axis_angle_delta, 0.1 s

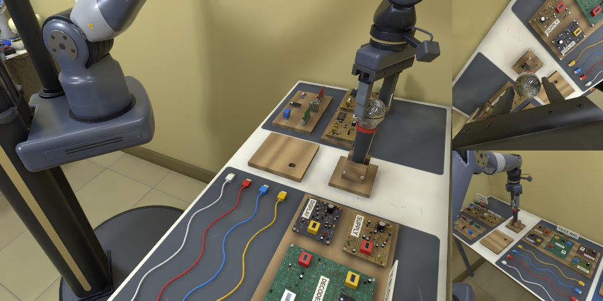R 579 -349 196, 0 0 -100, -98 -18 0, 60. Base. Camera 131 -755 515, 25 75 -61, 93 -35 -6

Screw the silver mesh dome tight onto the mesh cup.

position: 0.0 0.0 0.0; rotation: 0.34 0.80 0.50 0.1; gripper: 4.6
